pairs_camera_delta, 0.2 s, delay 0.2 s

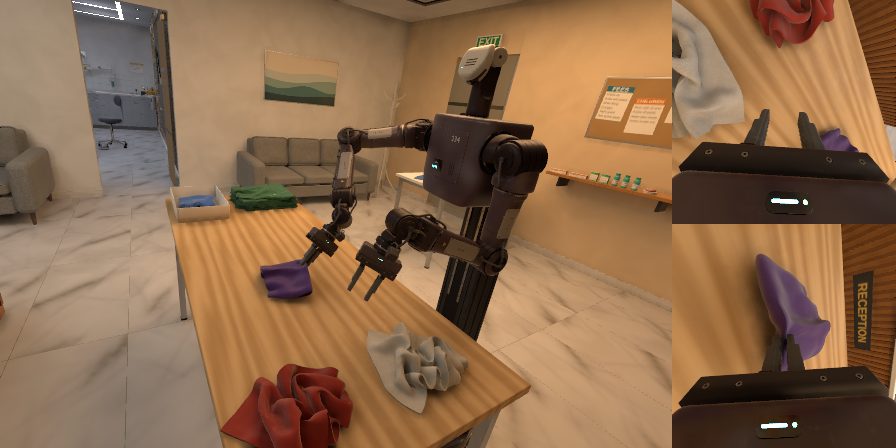R -109 137 1129, -63 77 -13, -63 -60 -49, 7. L 62 175 844, -49 85 19, -86 -51 4, 40. Base. Camera 1423, 11 -93 -36

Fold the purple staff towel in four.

R: position x=+40 y=+23 z=+24 rotation rx=-0.1 ry=-0.2 rz=+0.3 grip=-3 | L: position x=+0 y=+0 z=+0 | base forward=+0 left=+0 turn_left=+0.0
